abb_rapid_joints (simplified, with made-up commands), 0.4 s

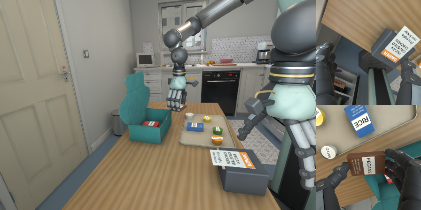R joints 50 52 -75 98 -74 -26 94, 444 -294 118, 0 0 -100, 82 57 0, 69, tips 0 -47 145, 23 40 147, 0 40 147, -23 40 147. L joints 3 5 -18 107 17 -109 92, 457 163 158, 0 0 -100, 0 -100 0, 126, tips 0 76 145, 23 -74 147, 0 -74 147, -23 -74 147. Torso joints 829. Base. Camera 762 340 359, -30 -90 -32, -94 33 -4
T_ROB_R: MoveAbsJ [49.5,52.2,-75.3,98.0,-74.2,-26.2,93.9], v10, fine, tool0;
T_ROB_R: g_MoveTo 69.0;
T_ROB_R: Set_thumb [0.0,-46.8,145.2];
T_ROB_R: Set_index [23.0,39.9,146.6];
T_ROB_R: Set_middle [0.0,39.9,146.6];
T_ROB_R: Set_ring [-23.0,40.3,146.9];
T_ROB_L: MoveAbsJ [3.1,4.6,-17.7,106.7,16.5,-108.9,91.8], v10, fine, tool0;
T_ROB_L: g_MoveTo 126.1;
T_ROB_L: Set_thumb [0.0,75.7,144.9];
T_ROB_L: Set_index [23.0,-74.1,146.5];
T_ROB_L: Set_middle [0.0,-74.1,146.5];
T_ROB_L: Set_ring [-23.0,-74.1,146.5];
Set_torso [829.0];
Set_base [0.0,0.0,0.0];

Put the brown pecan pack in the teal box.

T_ROB_R: MoveAbsJ [58.1,44.0,-78.1,75.2,-72.9,-19.0,88.5], v300, fine, tool0;
T_ROB_R: g_MoveTo 54.4;
T_ROB_R: Set_thumb [0.0,-37.5,145.0];
T_ROB_R: Set_index [23.0,35.6,146.4];
T_ROB_R: Set_middle [0.0,33.7,145.8];
T_ROB_R: Set_ring [-23.0,34.9,146.7];
T_ROB_L: MoveAbsJ [3.0,4.6,-17.7,106.7,16.5,-108.9,91.8], v10, fine, tool0;
